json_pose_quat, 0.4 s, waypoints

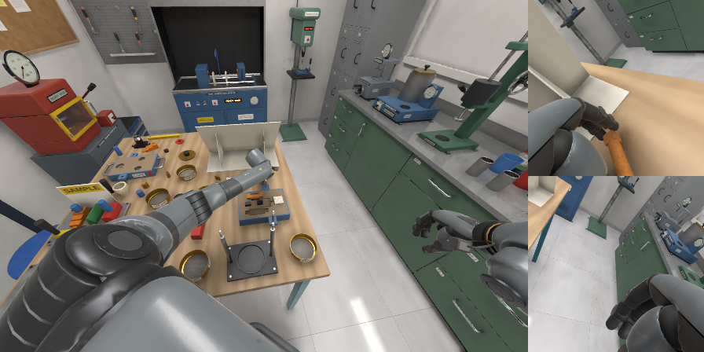R 501 -216 1109, 0 1 -100, 97 26 0, 26, tips 16 26 124, 25 68 125, 6 68 124, -13 40 66. L 716 366 879, 1 0 -100, -96 -29 0, 95, tips 16 8 123, 29 -103 124, 6 -104 125, -13 -40 64. Base. Head 29 44. Camera 122 40 1539, 62 35 -70, 49 -87 0
{"right": {"position": [0.501, -0.216, 1.109], "rotation": [0.002, -0.609, -0.793, -0.002], "gripper": 0.026, "thumb": [0.016, 0.026, 0.124], "index": [0.025, 0.068, 0.125], "middle": [0.006, 0.068, 0.124], "ring": [-0.013, 0.040, 0.066]}, "left": {"position": [0.716, 0.366, 0.879], "rotation": [0.001, -0.802, 0.598, -0.003], "gripper": 0.095, "thumb": [0.016, 0.008, 0.123], "index": [0.029, -0.103, 0.124], "middle": [0.006, -0.104, 0.125], "ring": [-0.013, -0.040, 0.064]}, "base": [0.000, 0.000, 0.000], "head": [0.511, 0.774]}

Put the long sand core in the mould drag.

{"right": {"thumb": [0.017, 0.026, 0.124], "ring": [-0.013, 0.040, 0.067]}, "left": {"position": [0.710, 0.364, 0.961], "rotation": [-0.001, -0.801, 0.599, 0.000], "gripper": 0.081, "thumb": [0.017, -0.008, 0.126], "index": [0.028, -0.094, 0.126], "middle": [0.006, -0.099, 0.126], "ring": [-0.013, -0.040, 0.059]}, "head": [0.509, 0.774]}
